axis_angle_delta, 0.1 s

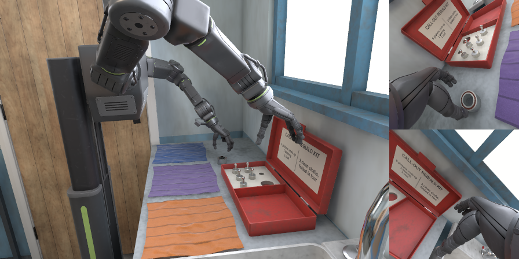R 485 -297 284, 0 0 -100, 100 0 0, 81, tips 13 -10 103, 18 89 104, 3 90 105, -11 90 102, -24 88 86. L 435 206 78, 0 0 -100, -82 57 0, 58, tips 12 -4 105, 20 -74 106, 6 -74 105, -8 -34 55, -18 -33 50. Base. Camera 218 -916 514, 8 96 -28, 99 -10 -5

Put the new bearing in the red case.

right position: 0.0 0.0 0.0; rotation: -0.24 -0.97 -0.07 0.1
left position: 0.0 0.0 -1.4; rotation: 0.41 0.33 0.85 0.1; gripper: 5.8; thumb: 0.0 0.0 0.0; index: 0.0 0.0 0.0; middle: 0.0 0.0 0.0; ring: 0.0 0.0 0.0; little: 0.0 0.0 0.1
